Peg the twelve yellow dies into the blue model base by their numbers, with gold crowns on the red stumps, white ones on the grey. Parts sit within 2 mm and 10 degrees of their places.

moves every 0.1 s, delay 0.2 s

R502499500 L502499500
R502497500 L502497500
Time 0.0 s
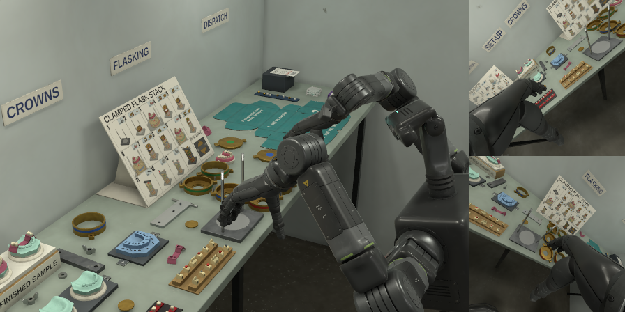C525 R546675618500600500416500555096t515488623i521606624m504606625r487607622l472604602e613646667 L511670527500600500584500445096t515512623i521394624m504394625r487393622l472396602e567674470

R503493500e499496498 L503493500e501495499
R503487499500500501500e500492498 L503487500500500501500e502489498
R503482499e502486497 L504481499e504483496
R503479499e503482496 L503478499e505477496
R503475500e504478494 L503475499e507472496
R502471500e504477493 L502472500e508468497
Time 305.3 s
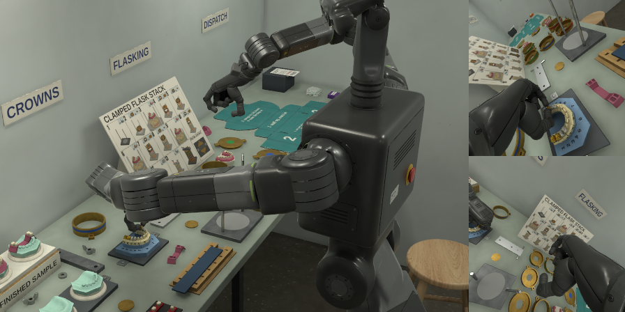C525 R494660653500600500414500551028t516517607i516577608m506543574r490540566l479539560e586602675 L438724610501600502454502411000t518465606i519445608m507457570r490459562l478460556e457651525

hold
hold
hold
Lt500499499i500501499
Lt500499500i500501500
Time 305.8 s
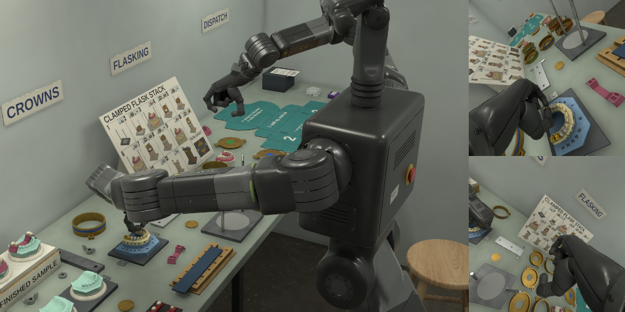C525 R494660653500600500414500551028t516517607i516577608m506543574r490540566l479539560e586602675 L437725610501600502454502411000t518465606i519445608m507457570r490459562l478460556e457651525

Lt500501500i500499500
Lt500502500i500498500
Lt500503500i500497500
L501499499t500504500i499494500m500500501r500500501l500500501
Lt500502500m500500502r500500502l500500502
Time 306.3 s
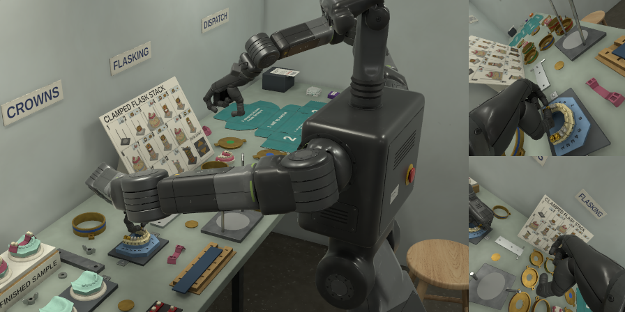C525 R494660653500600500414500551028t516517607i516577608m506543574r490540566l479539560e586602675 L437725610501600502454502411001t518466606i519444608m507457570r490459562l478460556e457651525

Lt500499500l500501503
Lt500499500m500500502r500500502
Lt500499500m500500502
Lm500500502r500501501l501500501
Lr500501501
hold
Lr500500501
L500497499t500503500i500497499
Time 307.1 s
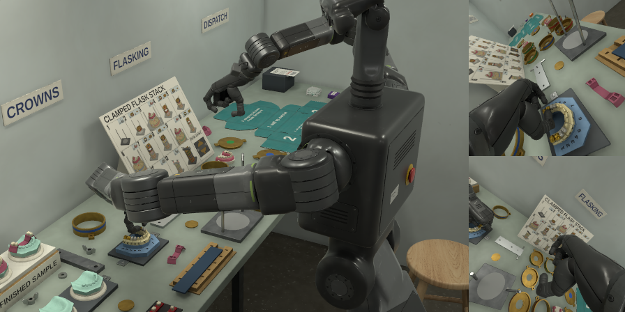C525 R494660653500600500414500551028t516517607i516577608m506543574r490540566l479539560e586602675 L437725610501600502454502411005t518468606i518438608m507457573r490460565l479461559e457651525

L501493499
L500485498t500505500i500495499
L499475498t499509501i499491500
L493463498t498511500i498488500
L484455496499500501500t498509500e496474499
L473454495t499506500e498475507
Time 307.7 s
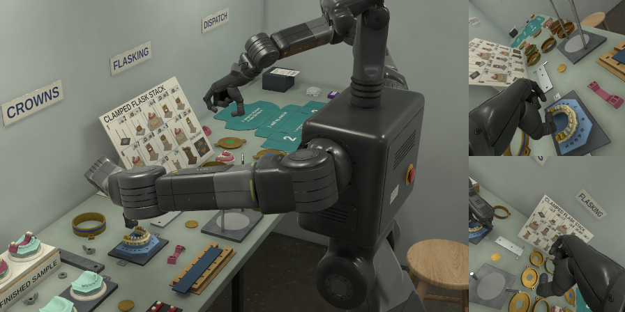C525 R494660653500600500414500551028t516517607i516577608m506543574r490540566l479539560e586602675 L437718610501600502454502411016t517475607i517430608m507457574r490460566l479461560e456649524

L468462494
L471475495499500500500
L479484496
L489491497
L496496497
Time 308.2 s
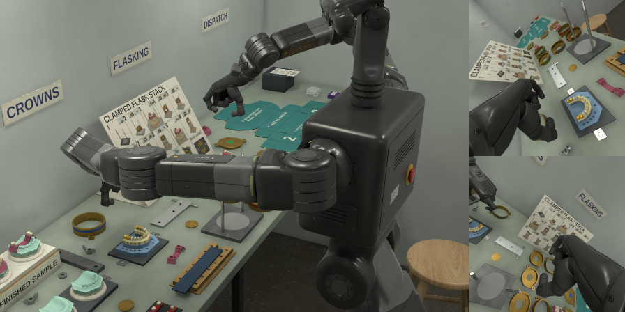C525 R494660653500600500414500551028t516517607i516577608m506543574r490540566l479539560e586602675 L424701608500600500454500411028t516483607i516423607m507457574r490460566l479461560e456640527

hold
hold
L501499499
hold
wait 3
R500501493 L501498494
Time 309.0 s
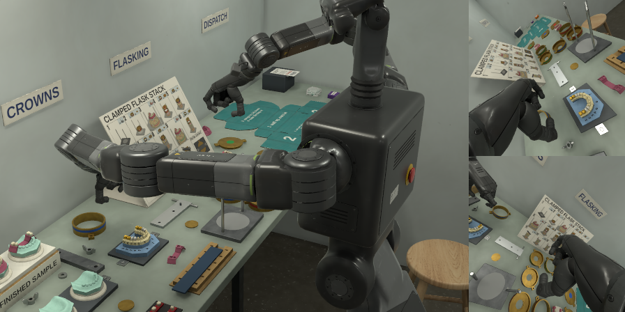C525 R494660653500600500414500551028t516517607i516577608m506543574r490540566l479539560e586602675 L422700608500600500454500411028t516483607i516423607m507457574r490460566l479461560e456639530

R498504485 L501498488500499500500
R495509472 L500496476500497500500
R492514460499500501500 L500495464500494500500
R490520447498499502500 L500493449500485500500e489485431
R489523439496499502500e453496487 L501493439501477500500e495479418
R489525434495498503500e446498481 L502492430501467500500
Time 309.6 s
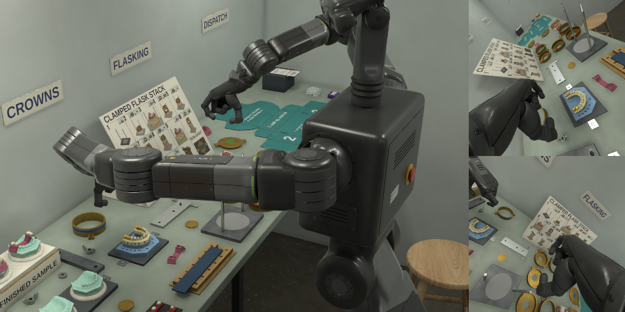C525 R492664644500600500414500551028t516517607i516577608m506543574r490540566l479539560e579601674 L422699600499600500457499409028t516483607i516423607m507457574r490460566l479461560e453638518

R488526431494498503500 L503490426500459500500
R489527433494498504500 L503491426500455499500
R489525436494498503500 L504490430501455499500
R490525441494499503500 L505492434501457499500e531492437
R489530441494499503500 L505491433500456499500e535508439
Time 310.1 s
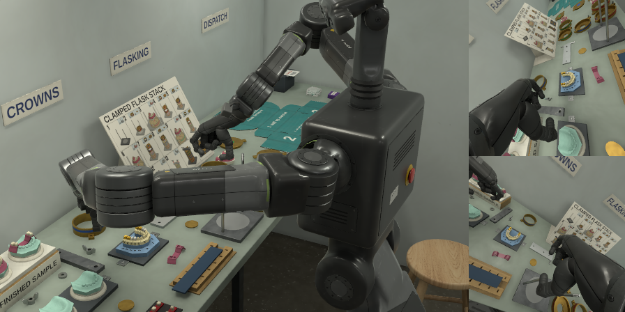C525 R485676612495600492413500549028t516517607i516577608m506543574r490540566l479539560e553601665 L421695567499600499513500401028t516483607i516423607m507457574r490460566l479461560e456625476

R490537442494498504500 L503491429499453499500
R491547446494498504500 L501490425499451500500
R493557455494498503500 L501490423500451500500
R495562469495499503500 L501489422500454500500
R498559482497499502500 L501490426499462500500
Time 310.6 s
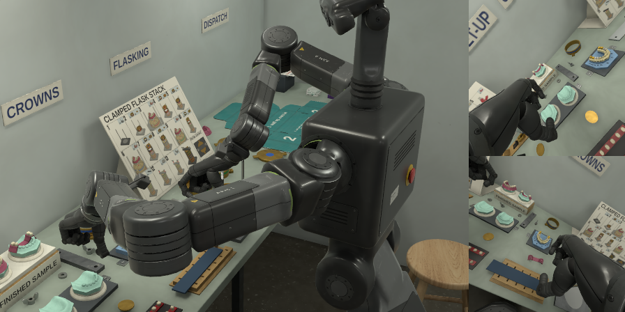C525 R479693583491598482411500546028t516517607i516577608m506543574r490540566l479539560e528615649 L423691532500600500578500437028t516483607i516423607m507457574r490460566l479461560e474627447

R500549493 L502492436498474500500
R501536498 L502494448498485499500
R500521501e498514496 L501495464
R500511502e498507495 L500496477
R500503502e499500499 L500498490
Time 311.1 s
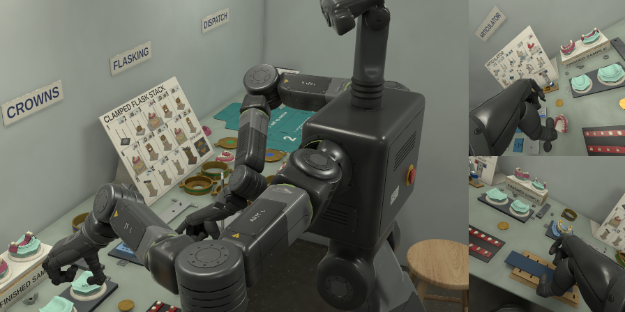C525 R478719572489597477411500545028t516517607i516577608m506543574r490540566l479539560e520636641 L423688499499600501599501488028t516483607i516423607m507457574r490460566l479461560e494634432

hold
L501499501
hold
hold
hold
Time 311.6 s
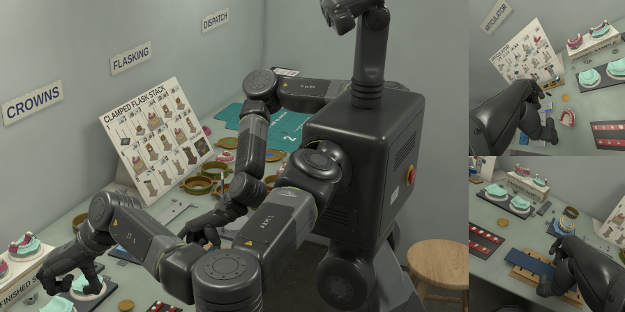C525 R477722572489597477411500545028t516517607i516577608m506543574r490540566l479539560e520638640 L423687493500600500599500490028t516483607i516423607m507457574r490460566l479461560e498636429

hold
L501499502
hold
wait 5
R501505502499499501500e503510503
R501512503e507522507
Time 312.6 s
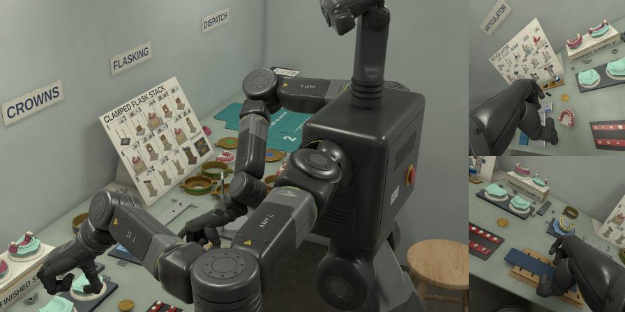C525 R477722573489597478411500545028t516517607i516577608m506543574r490540566l479539560e520638640 L423687493500600500599500490028t516483607i516423607m507457574r490460566l479461560e498636430

R501521504e507527505
R501523502
R501518501
R501510500
hold
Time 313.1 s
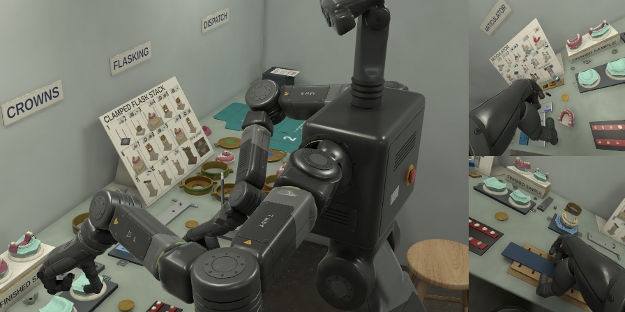C525 R478730573488597477410500544028t516517607i516577608m506543574r490540566l479539560e522646642 L423687493500600500599500490028t516483607i516423607m507457574r490460566l479461560e498636430

R500501501
hold
Rt501506500i501495500
hold
Ri500495500
Ri500495500
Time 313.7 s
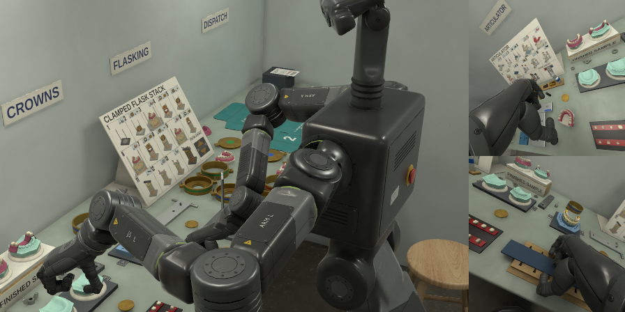C525 R477732573488597477410500544024t516520607i517574608m506543574r490540566l479539560e523648642 L423687493500600500599500490028t516483607i516423607m507457574r490460566l479461560e498636430

Ri500495500
Ri501495500
Rt499499499i500499499
Rt500503499i501498499m500500499r500500499l500500499
Rt500506498i501496498m500500497r500500497l501500497
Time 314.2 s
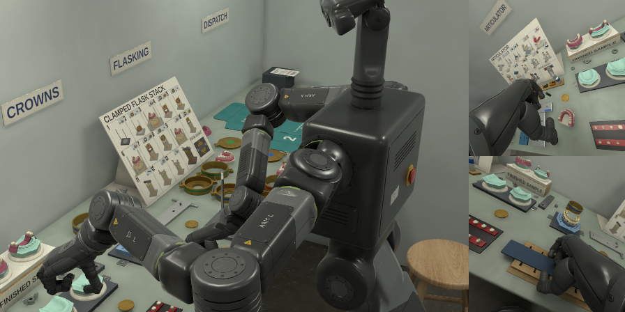C525 R477732573488597477410500544019t517522607i517568608m506543574r490540566l479539560e522648641 L423687493500600500599500490028t516483607i516423607m507457574r490460566l479461560e498636430

hold
Rt500506498i500494498m500500497r500500497
Rm500500497r500500497l501500497
Rm500500497
Rm500500497r500500497
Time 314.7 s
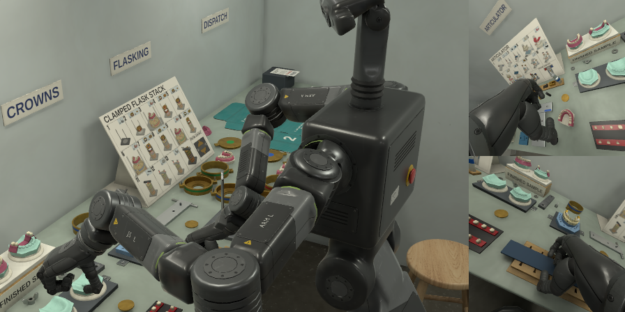C525 R477732573488597477410500544018t517523607i517569608m506543571r490540562l479539557e522648641 L423687493500600500599500490028t516483607i516423607m507457574r490460566l479461560e498636430

Rm500500497r500500497l500500498
R501499500
R501496500t501506498m500500497r500501498l500501498
R501492500
R500489500
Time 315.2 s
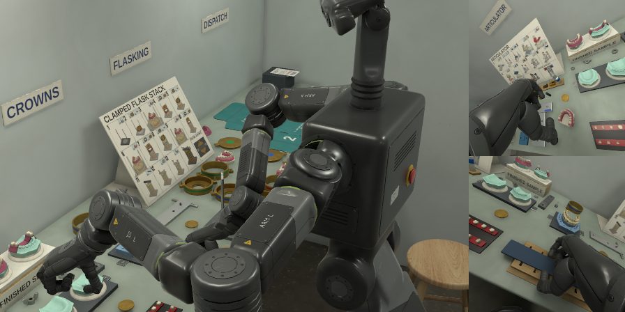C525 R477732573488597477410500544018t517523607i517569608m506544566r491540558l479539553e522648641 L423687493500600500599500490028t516483607i516423607m507457574r490460566l479461560e498636430

R501489500m500501498r499501499l500501499
R501492500
hold
Ri501493498r500501499l500501499
hold
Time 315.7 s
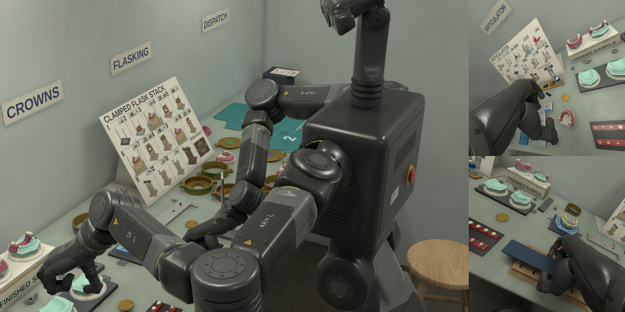C525 R477728573488597477410500544019t518523607i517569608m506544563r490541557l479541552e522646642 L423687493500600500599500490028t516483607i516423607m507457574r490460566l479461560e498636430

hold
hold
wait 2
R501493501
R501484501
R500469501
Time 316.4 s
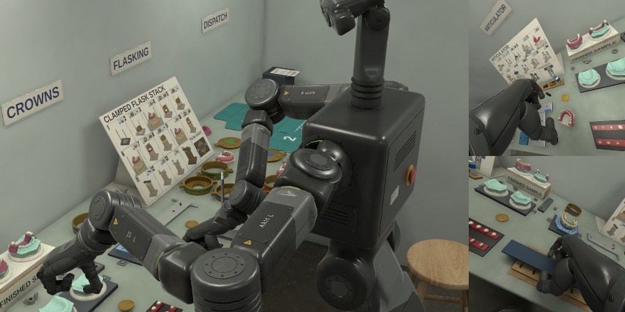C525 R477728573488597477410500544019t518523607i517569608m506545563r490542556l478542551e522646642 L423687493500600500599500490028t516483607i516423607m507457574r490460566l479461560e498636430

R501456501
R501439503500502500500
R502428505500504500500
R501421510500507500500
R502418515500509500500
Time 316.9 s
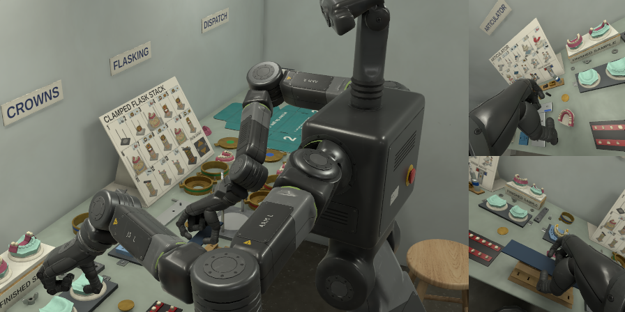C525 R477708574488596477411499545019t518523607i517569608m506545563r490542556l478542551e523635645 L423687493500600500599500490028t516483607i516423607m507457574r490460566l479461560e498636430

R503421524500512500500
R504426534500514500500
R506441549500517500500e535463524
R507455564500519500500
R508476575500519500500
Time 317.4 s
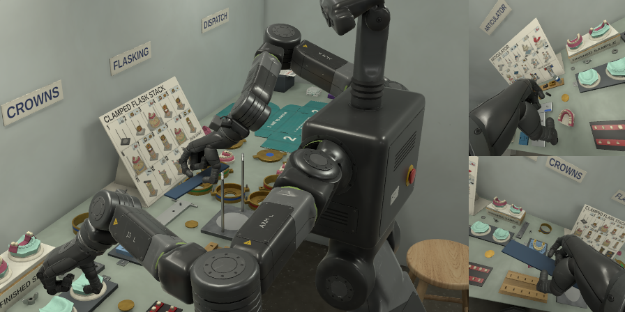C525 R478671584483596480421499561019t518523607i517569608m506545563r490542556l478542551e531611651 L423687493500600500599500490028t516483607i516423607m507457574r490460566l479461560e498636430

R508490581500520500500
R508499582500520500500 L500499501
R508500582500520501500t499506498i501493497r500501499
R510502582501520501500e545509523
R513503581501520501500e544509519
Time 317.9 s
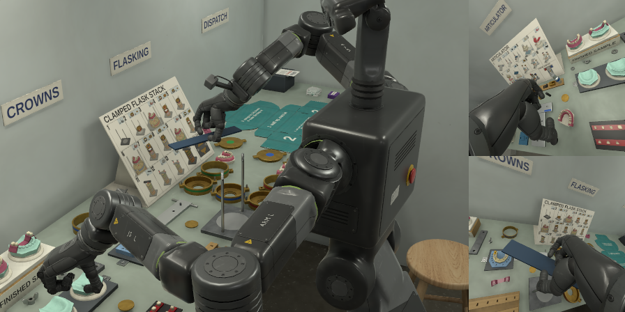C525 R482662621477596486445499583019t518523607i517569608m506545563r490542556l478542551e554606668 L423687493500600500599500490028t516483607i516423607m507457574r490460566l479461560e498636430

R518506579501520500500e542511516
R523510579501520500500e542515514
R528514575501520500500e540516511
R531516573501520500500e540517509
R536519570501519500500e539516506
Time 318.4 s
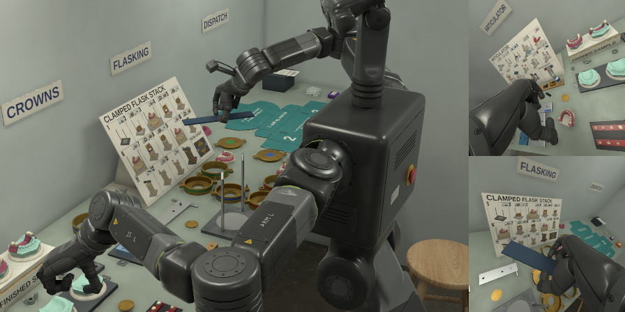C525 R490665661473596495476498597019t517523607i517569608m506545563r490543555l478542551e576612677 L423687493500600500599500490028t516483607i516423607m507457574r490460566l479461560e498636430

R540523568501520500500
R544526563501520501500
R547529560501520501500
R550530556501520500500
R553533553501520500500
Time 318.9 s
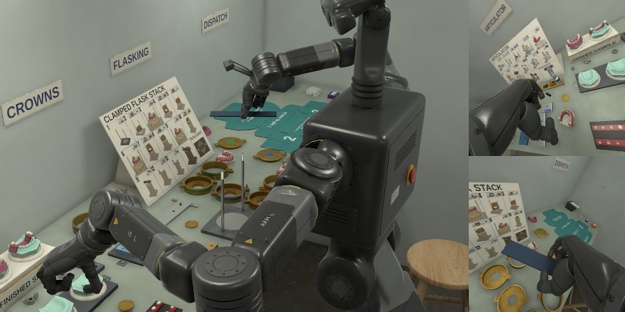C525 R509676694472596505509497600019t517523607i517569608m506545563r490543555l478542551e596621680 L423687493500600500599500490028t516483607i516423607m507457574r490460566l479461560e498636430

R555534550501519500500
R555534548501518500500
R555535547501516500500
R555535546501514500500
R554536546500511500500
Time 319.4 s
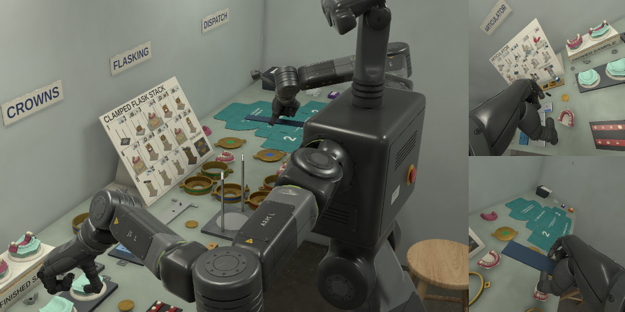C525 R535693720475596514540497592019t517523607i517569608m506545563r490543555l478542551e612629678 L423687493500600500599500490028t516483607i516423607m507457574r490460566l479461560e498636430

R552536544500508500500
R544534538500505500500
R535531530501503499500
R522525519
R511518510e496499503
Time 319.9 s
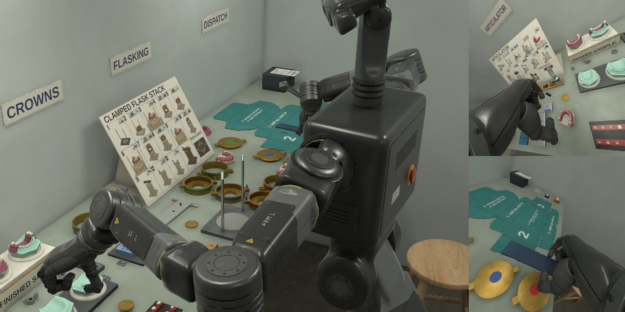C525 R561711741478596518553497585019t517523607i517569608m506545563r490543555l478542551e621634675 L423687494500600500599500490028t516483607i516423607m507457574r490460566l479461560e498636430

R504511504
R501505501
hold
hold
hold
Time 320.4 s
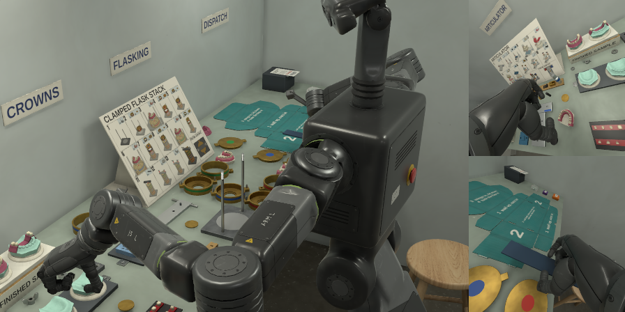C525 R566718745479596519554496584019t517523607i517569608m506545563r490543555l478542551e619634676 L423687494500600500599500490028t516483607i516423607m507457574r490460566l479461560e498636430

hold
hold
R498499500
R497499499
hold
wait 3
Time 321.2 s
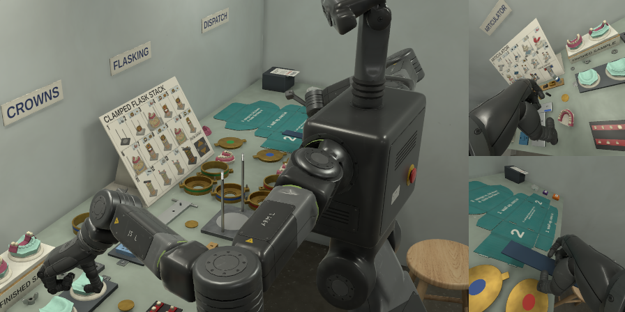C525 R565718744479596519554496584019t517523607i517569608m506545563r490543555l478542551e619634676 L423687494500600500599500490028t516483607i516423607m507457574r490460566l479461560e498636430

B499494501
B498484502
B497471503
B496461504
R503503505499500501500 B495451505
B494444507
